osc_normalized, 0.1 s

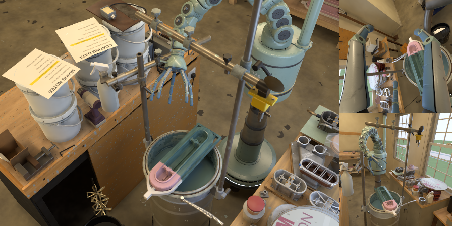R 645 -168 367, 70 40 -59, -67 10 -73, 182, tips 0 -100 191, 86 -28 195, 59 81 192, -59 81 192, -95 -31 192. Camera 1443 519 1525, -49 -42 -76, -64 77 -2

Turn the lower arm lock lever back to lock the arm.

[0.059, -0.028, -0.025, -0.035, -0.005, -0.053, -1.00, 0.000, 0.000, 0.000, 0.007, -0.002, -0.002, 0.000, 0.000, 0.000, 0.000, 0.000, 0.000, 0.000, 0.000, 0.000]
